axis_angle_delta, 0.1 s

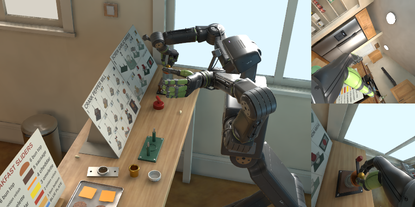R 407 -509 157, 0 -1 -100, -54 -84 1, 17, tips 22 31 124, 24 63 125, 6 63 125, -10 43 56, -22 42 51. L 321 252 536, 98 12 17, 13 -99 -9, 96, tips 15 12 123, 21 -106 124, 4 -106 125, -13 -107 122, -28 -104 102. Base. Camera 157 1522 1291, 13 -82 -56, -99 -16 1

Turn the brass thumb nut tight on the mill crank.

right position: 0.0 0.0 -0.1; rotation: 0.04 0.03 -1.00 3.5; gripper: 0.0; thumb: 0.2 2.4 -0.9; index: -0.3 -1.3 -0.5; middle: 0.0 -0.9 -0.4; ring: 0.0 0.0 0.0; little: 0.1 -0.1 0.1
left position: 0.1 -0.1 0.0; rotation: 0.91 0.41 0.09 0.1
base: 0.0 0.0 0.0
